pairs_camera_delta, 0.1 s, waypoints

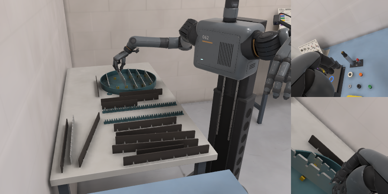R -185 -193 1779, -7 91 42, -94 7 -33, 0, tips 17 40 123, 24 55 125, 6 54 125, -14 42 57. L 364 -34 683, 0 90 43, 68 -32 66, 96, tips 17 13 122, 29 -106 123, 6 -107 125, -18 -107 121. Base. Camera 725, 0 -90 -44

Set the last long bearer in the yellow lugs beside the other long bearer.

R: position x=+26 y=-7 z=+28 rotation rx=-0.5 ry=+2.9 rz=+0.9 grip=+1 thumb thumb_x=+5 thumb_y=+27 thumb_z=-12 index index_x=-1 index_y=-16 index_z=-7 middle middle_x=+0 middle_y=-12 middle_z=-7 ring ring_x=+0 ring_y=-1 ring_z=+0 | L: position x=+1 y=+1 z=-1 | base forward=+0 left=+0 turn_left=+0.0
